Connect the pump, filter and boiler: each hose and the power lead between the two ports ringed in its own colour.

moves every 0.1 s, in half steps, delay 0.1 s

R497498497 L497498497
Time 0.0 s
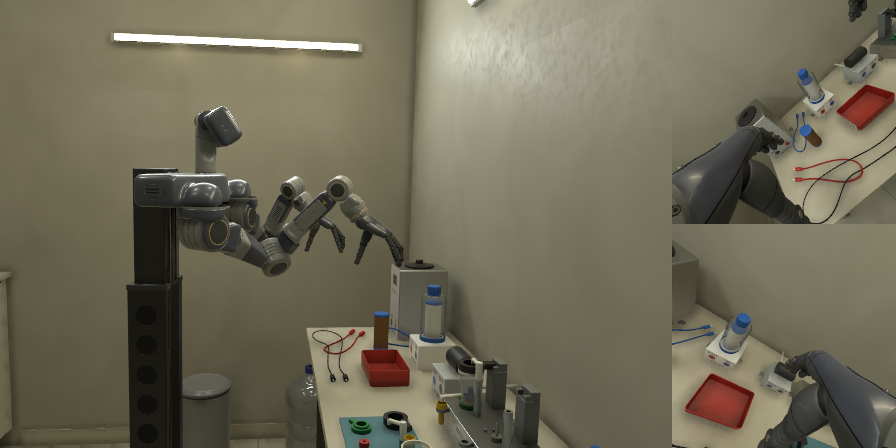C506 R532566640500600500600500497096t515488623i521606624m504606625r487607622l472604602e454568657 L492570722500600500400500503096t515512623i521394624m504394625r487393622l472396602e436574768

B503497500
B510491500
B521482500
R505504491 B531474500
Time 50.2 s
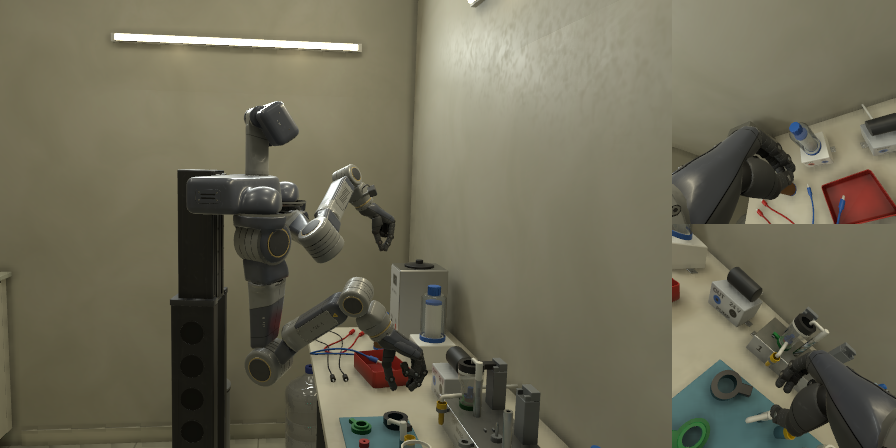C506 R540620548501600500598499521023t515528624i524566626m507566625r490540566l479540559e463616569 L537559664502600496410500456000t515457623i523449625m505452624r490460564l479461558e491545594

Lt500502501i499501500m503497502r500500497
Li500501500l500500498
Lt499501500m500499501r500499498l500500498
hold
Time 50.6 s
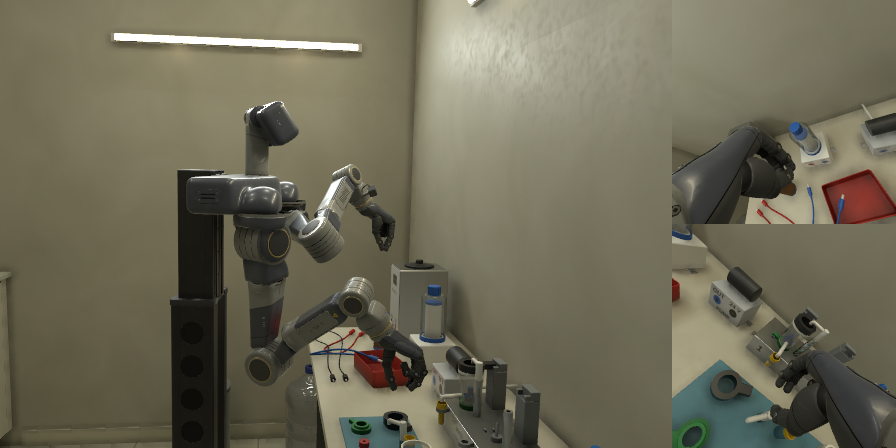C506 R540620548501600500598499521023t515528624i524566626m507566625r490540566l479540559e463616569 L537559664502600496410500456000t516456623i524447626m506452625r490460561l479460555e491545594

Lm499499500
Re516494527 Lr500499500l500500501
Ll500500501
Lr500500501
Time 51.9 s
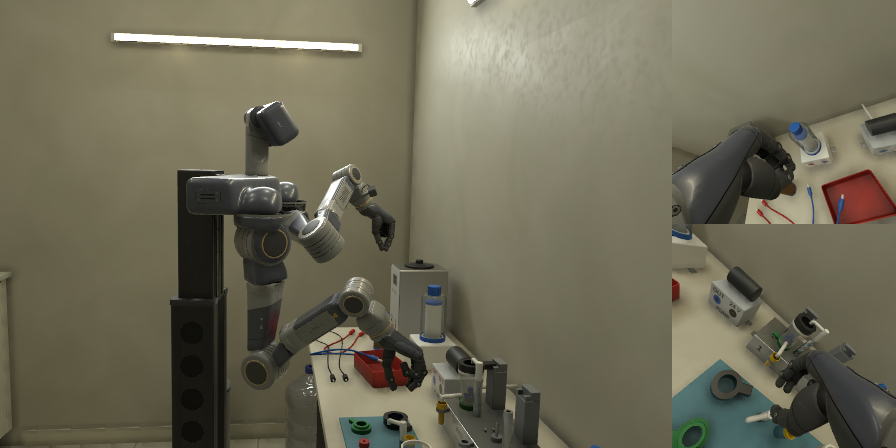C506 R540620548501600500598499521023t515528624i524566626m507566625r490540566l479540559e460616564 L537559664502600496410500456000t516457623i524448625m505452624r490459560l478460555e492545594

Re496500489
hold
Re496500489
hold
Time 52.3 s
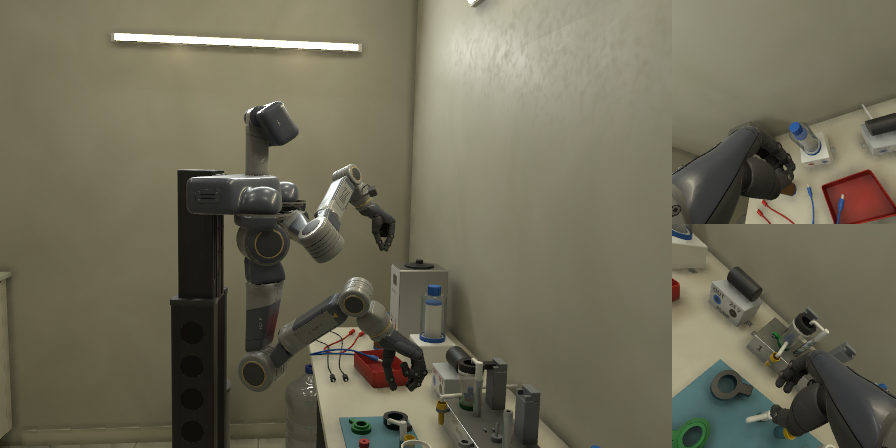C506 R540620548501600500598499521023t515528624i524566626m507566625r490540566l479540559e459616562 L537559664502600496410500456000t516457623i524448625m505452624r490459560l478460555e491545594

hold
Re498500493
hold
hold
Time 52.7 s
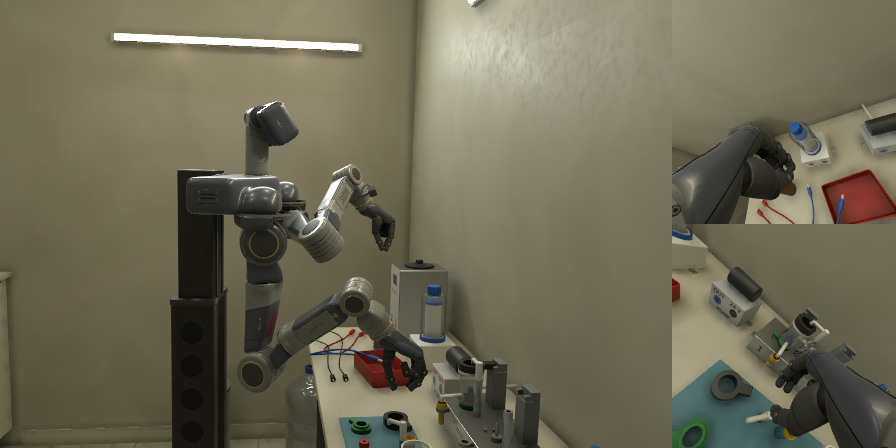C506 R540620548500600500598500520023t515528624i524566626m507566625r490540566l479540559e459616560 L537559664502600496410500456000t516457623i524448625m505452624r490459560l478460555e491545594

Re499500492
hold
hold
hold
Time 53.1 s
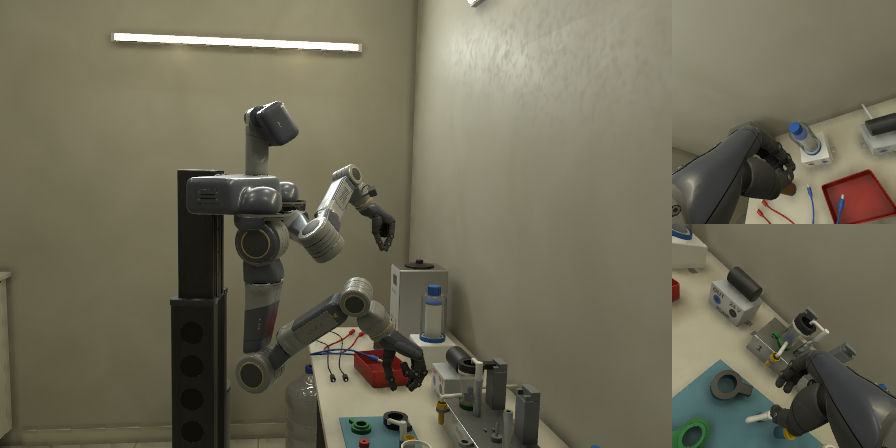C506 R540620548501600500598499521023t515528624i524566626m507566625r490540566l479540559e459617559 L537559664502600496410500456000t516457623i524448625m505452624r490459560l478460555e491545594

Re498500490
hold
hold
hold
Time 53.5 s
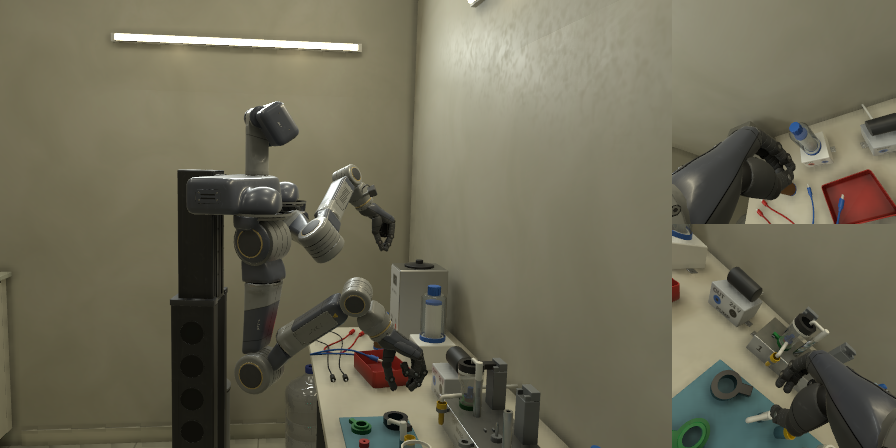C506 R540620548501600500598499520023t515528624i524566626m507566625r490540566l479540559e458617558 L537559664502600496410500456000t516457623i524448625m505452624r490459560l478460555e492545594

Re498500490
hold
hold
Re496498489
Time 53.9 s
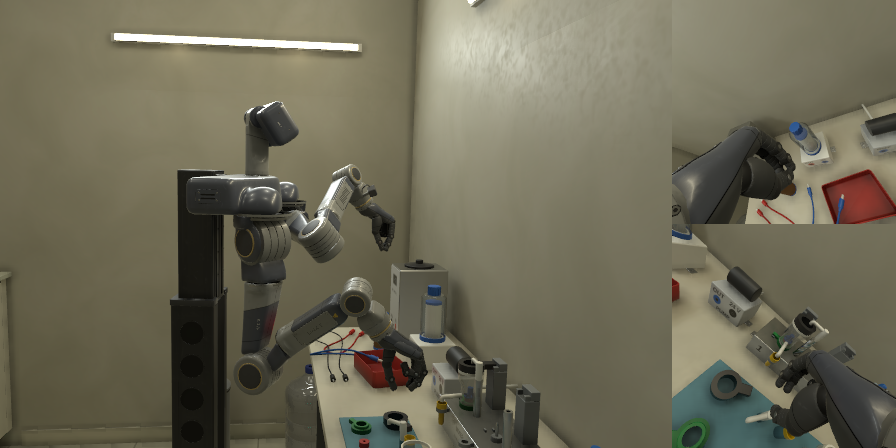C506 R540620548501600500598499520023t515528624i524566626m507566625r490540566l479540559e458617557 L537559664502600496410500456000t516457623i524448625m505452624r490459560l478460555e492545594

hold
R491498495 Lt499501500m500498501
R479492485 Lt499506500i500497500m500492501r500500502l500500502
R464486469500502500500 Lt499514501i501490501m500485502r499499503l500500503
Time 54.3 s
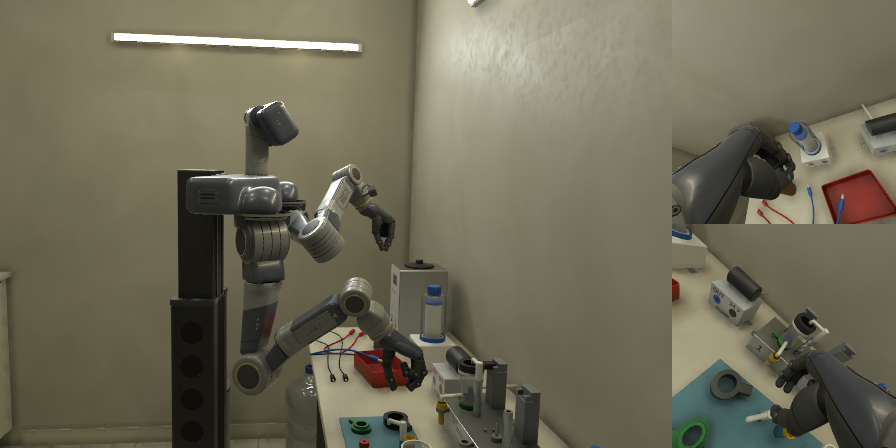C506 R540619548501600500598499521023t515528624i524566626m507566625r490540566l479540559e457616556 L537559664502600496410500456000t516457623i524448625m505452624r490459560l478460555e491545594

R448480456500504500500 Lt499516501i500487501m500483501r499500504
R436476445500504500500 Li500489500m501488500r500500502
R429472439500504500500 Lr500500502l500500501
R424472435499504502500 Lt500501500r500500502
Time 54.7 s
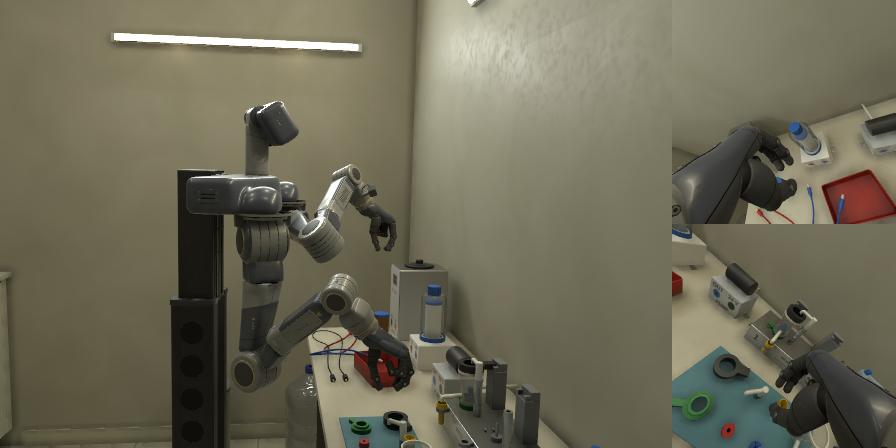C506 R529616538501600500598499518023t515528624i524566626m507566625r490540566l479540559e456616559 L537559664502600496410500456021t515472624i524436626m505435626r490459564l478460558e491545594

R423470433499504502500e505500467 Lm501500500
R430474440500504500500 Lm500501500r500501501l501501501
R448482456500504503500
R469486471500502503500e487496463
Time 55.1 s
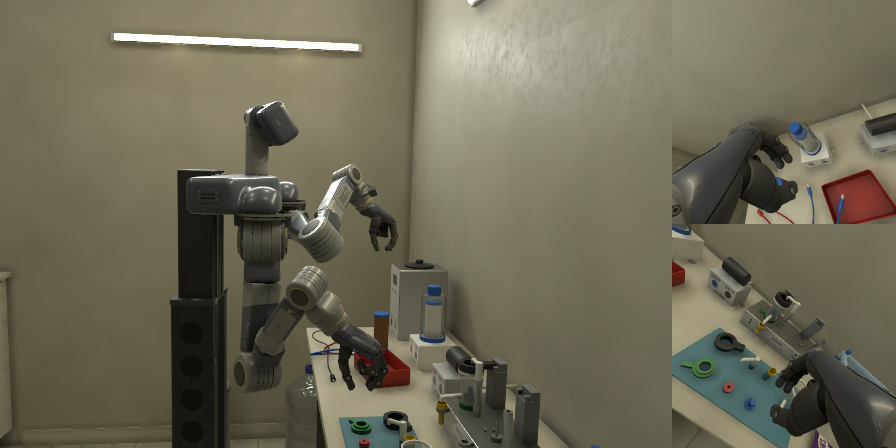C506 R512609523501600500599499515023t515528624i524566626m507566625r490540566l479540559e457616553 L537559664502600496410500456024t515473624i524434625m506434625r490459566l478460559e492545594

R474488478e472496462
R473490479500502500500e469496468
R481494486e480496480
R490496494
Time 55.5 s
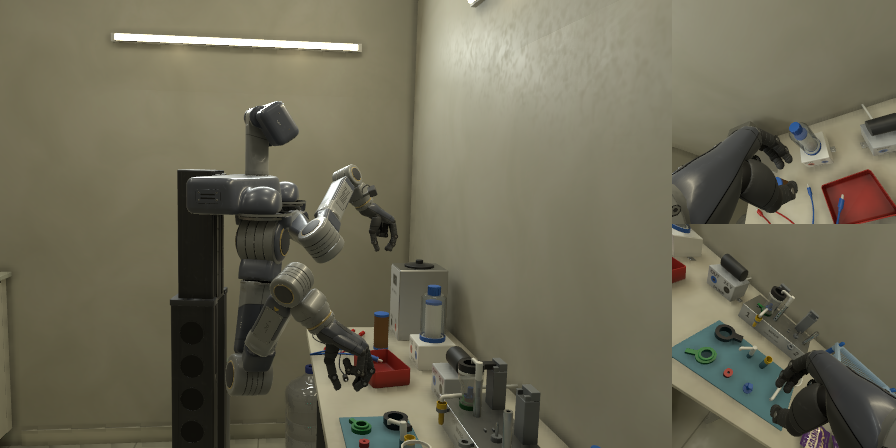C506 R507607517501600500599499513023t515528624i524566626m507566625r490540566l479540559e452615547 L537559664502600496410500456024t515473624i524434625m506434625r490460566l479461559e492545594

hold
hold
hold
hold
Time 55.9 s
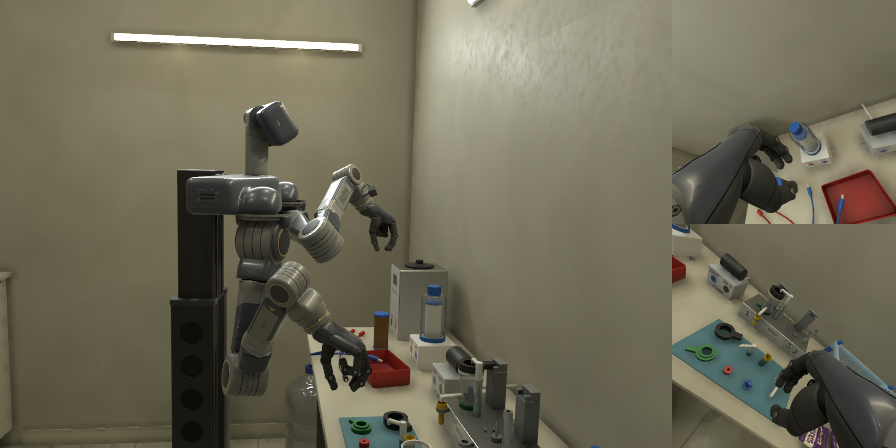C506 R507607517501600500599499513023t515528624i524566626m507566625r490540566l479540559e452615547 L537559664502600496410500456024t515473624i524434625m506434625r490460566l479461559e492545594

hold
hold
R499498504
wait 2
R499498502
hold
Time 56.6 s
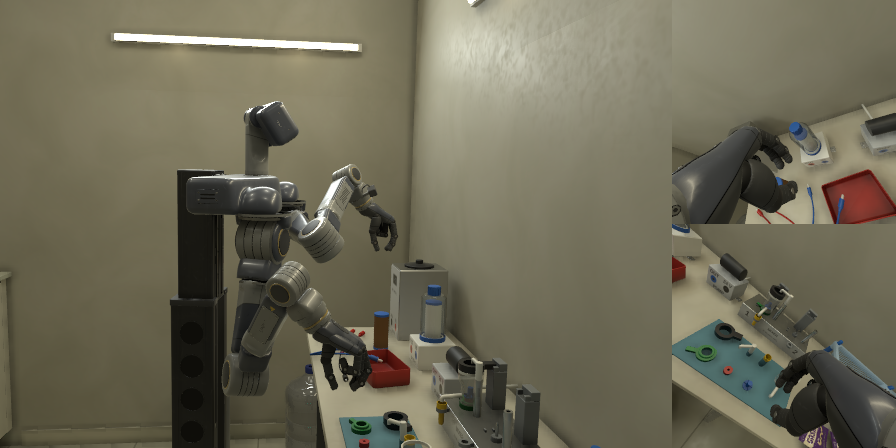C506 R507607517501600500599499513023t515528624i524566626m507566625r490540566l479540559e452615547 L537559664502600496410500456024t515473624i524434625m506434625r490460566l479461559e492545594

L497504503
L496522502502492501500
L496546499503484503500
L493572496503478503500
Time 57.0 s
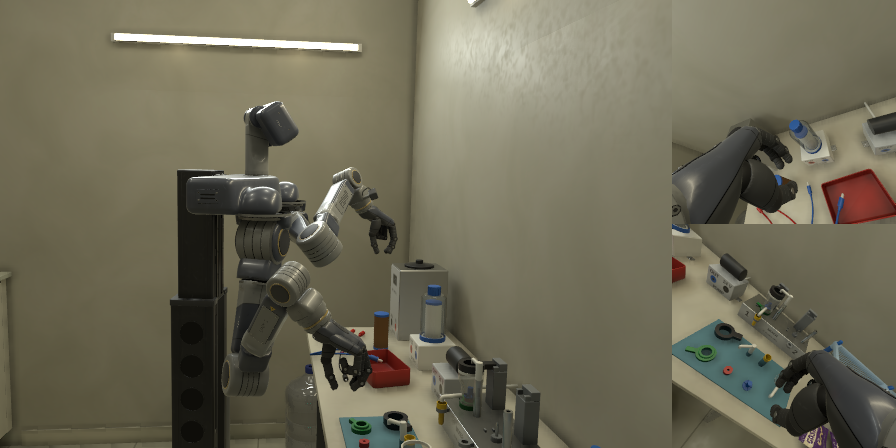C506 R507607517501600500599499513023t515528624i524566626m507566625r490540566l479540559e452615546 L537562664502600497412500452024t515473624i524434625m506434625r490460566l479461559e491548594

L490592497506472502500e431608507
L490606497507466504500e415616519
L490612497506464505500e410610531
L491616498506464505500e414596542
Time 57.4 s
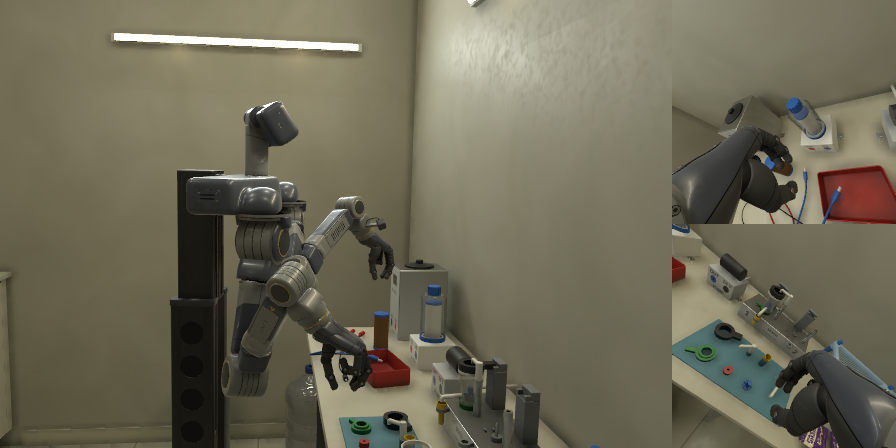C506 R507607517501600500599499513023t515528624i524566626m507566625r490540566l479540559e452615546 L535587662498600502427500431024t515473624i524434625m506434625r490460566l479461559e471576597

L491616498506464505500e421576546
L490616497505462507500e436556540
L490614497503464505500e453540533
L491604498503468505500e468528525
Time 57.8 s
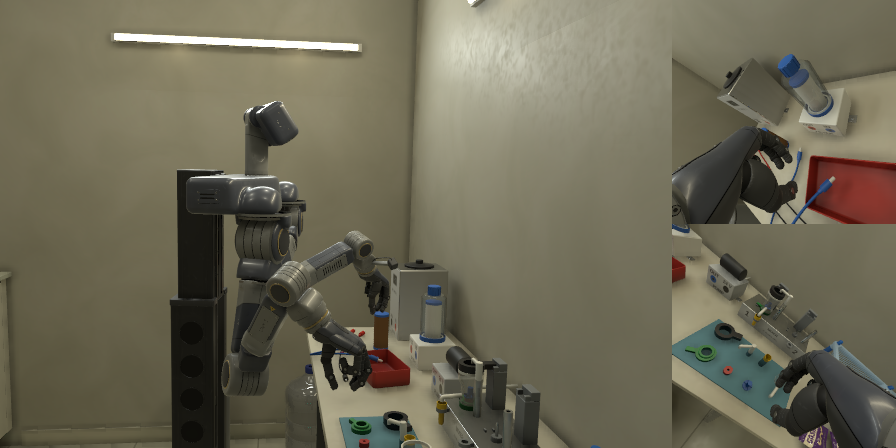C506 R507607517501600500599499513023t515528624i524566626m507566625r490540566l479540559e452615546 L533613661493600505448500414024t515473624i524434625m506434625r490460566l479461559e457590606

L493592499502474504500e482518518
L494574500500482503500
L496558499500490503500
L497540500
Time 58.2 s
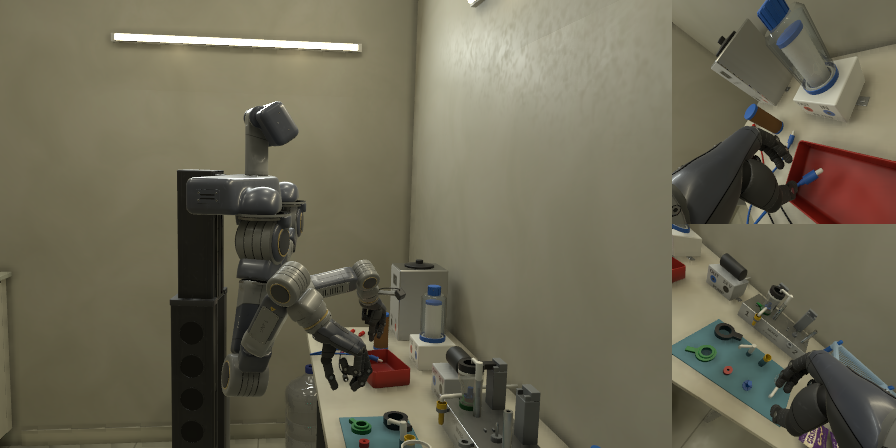C506 R507607517501600500599499513023t515528624i524566626m507566625r490540566l479540559e452615546 L532628661489599505461500408024t515473624i524434625m506434625r490460566l479461559e454593609

L497524500500498500500
L499510502
hold
hold
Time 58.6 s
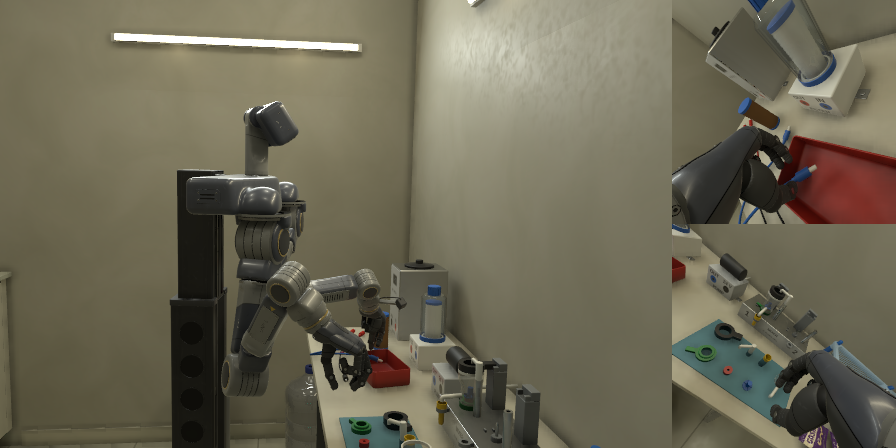C506 R507607517501600500599499513023t515528624i524566626m507566625r490540566l479540559e452615546 L532633661489599505462500407024t515473624i524434625m506434625r490460566l479461559e453594611

hold
L497510503498500496500
L499522504495502493500
L499530504497502495500
L497532503498500496500
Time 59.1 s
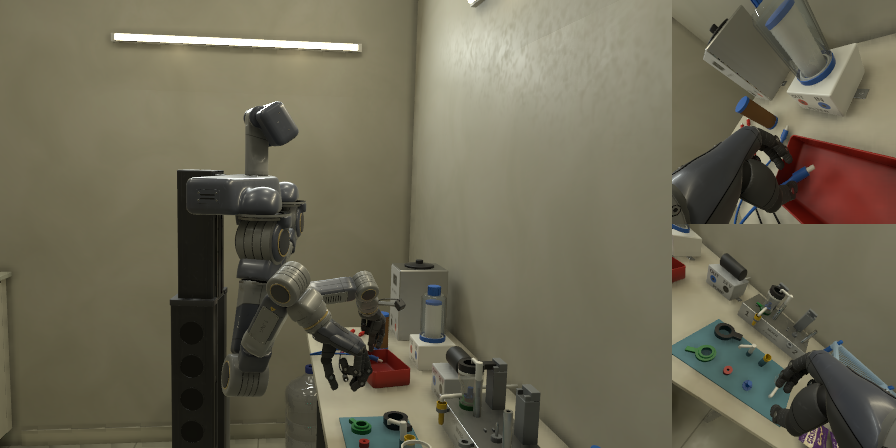C506 R507607517501600500599499513023t515528624i524566626m507566625r490540566l479540559e452615546 L532636661492600503461500408024t515473624i524434625m506434625r490460566l479461559e451595612

L497532503
L499526502
L499520502
L497512503
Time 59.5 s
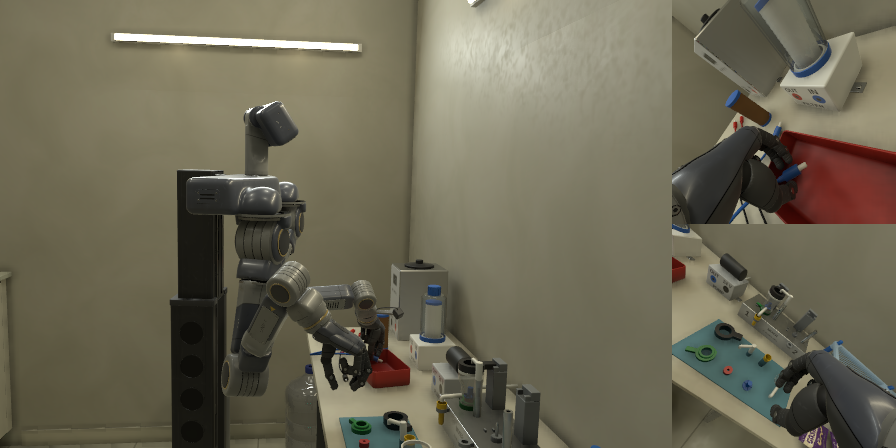C506 R507607517501600500599499513023t515528624i524566626m507566625r490540566l479540559e452615546 L533643661493600503461500408024t515473624i524434625m506434625r490460566l479461559e449597614

L499506502
hold
hold
hold
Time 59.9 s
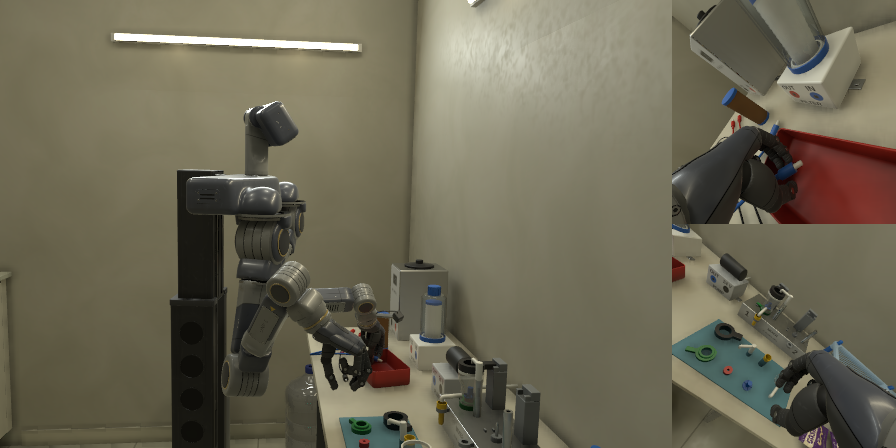C506 R507607517501600500599499513023t515528624i524566626m507566625r490540566l479540559e452615546 L532644661493600503461500408024t515473624i524434625m506434625r490460566l479461559e449597614

Lt500496500i500505500m500505500
hold
Li500505500m500505500
Lt500497500i500505500m500505500
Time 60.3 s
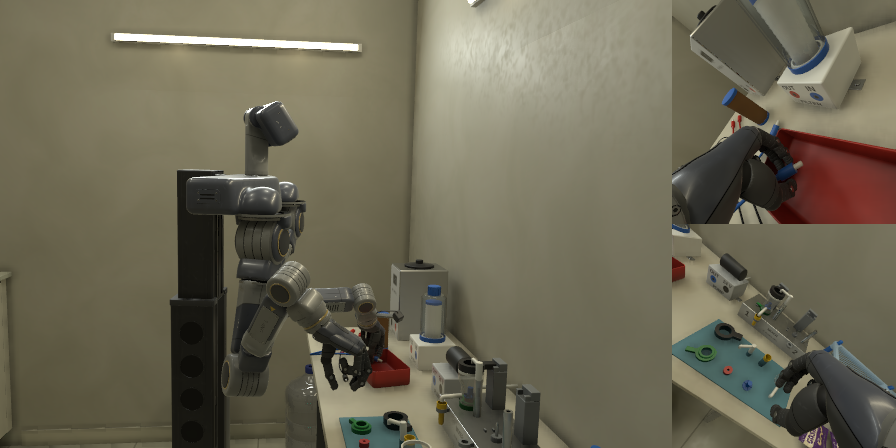C506 R507607517501600500599499513023t515528624i524566626m507566625r490540566l479540559e452615546 L533644661493600503461500408015t515469624i524439625m506439625r490460566l479461559e449597614

Lt500497500i500505500m500505500
Lt500497500i500505500m500505500
Lt500496499i499502499m500502499
Lt502484495i498506497m500506496r500500498l500500498
